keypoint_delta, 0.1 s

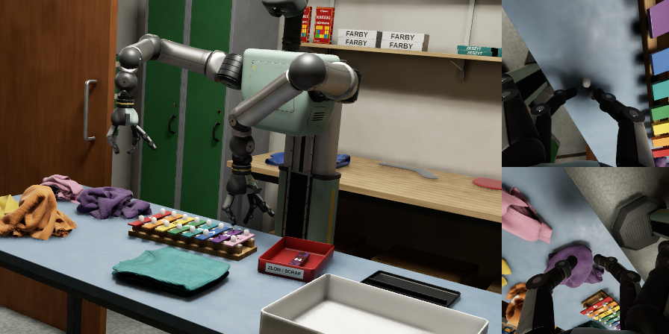R -409 395 2173, 0 100 0, 93 0 37, 24, tips 0 -22 145, 23 102 129, 0 20 147, -23 102 129. L 8 535 1889, 4 100 3, -85 5 -53, 24, tips 0 22 145, 23 -102 129, 0 -20 147, -23 -103 129. Base. Camera 1380, 1 19 98, 100 -8 0

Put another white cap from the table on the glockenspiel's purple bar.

R500500500496500499504500502t500499500i500500500m500501501r500500500 L501505499496501498503501503t500500500i500500500m500500500r500499500 B500500500
